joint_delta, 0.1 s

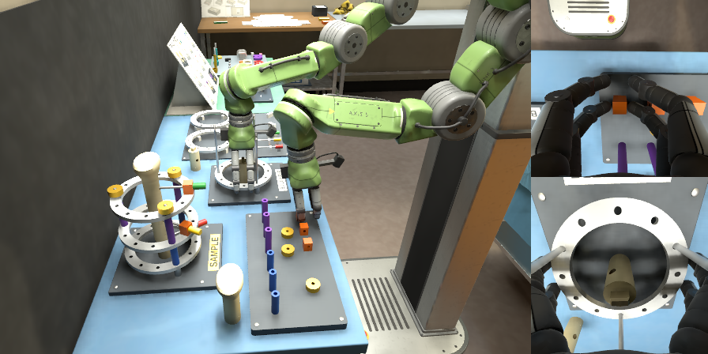R joints -24 10 38 37 32 -103 -34, 521 -2 24, -1 0 -100, 0 100 0, 126, tips 18 -84 139, 18 84 139, -18 84 139, -18 -84 140. L joints -3 -20 34 82 49 -132 -39, 374 178 25, -14 0 -99, 2 100 -1, 20, tips 18 17 147, 18 -18 146, -18 -18 146, -18 18 146. Torso joints 818. Base. Camera 524 857 564, -6 -84 -54, -100 8 0

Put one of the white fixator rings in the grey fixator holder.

R500502499499500500500500t500493496i500508496m500508496r500493496 L499500498500498503498492t500495500i500505500m500505500r500495500 B500500500
